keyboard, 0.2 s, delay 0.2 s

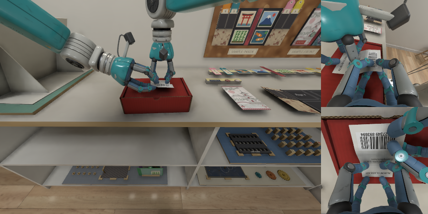R 5 172 397, 0 100 -1, -73 1 68, 37, tips 0 -25 123, 25 0 123, 0 25 123, -26 0 123. L -23 154 322, 91 42 1, 36 -76 -54, 13, tips 0 14 123, 11 0 122, 0 -13 123, -12 0 123. Base. Head 0 38. Camera 1057, 0 62 79, 100 0 0

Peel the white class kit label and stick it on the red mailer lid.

R> f1 s1 index 1 0 1 L> z11 index 2 0 0
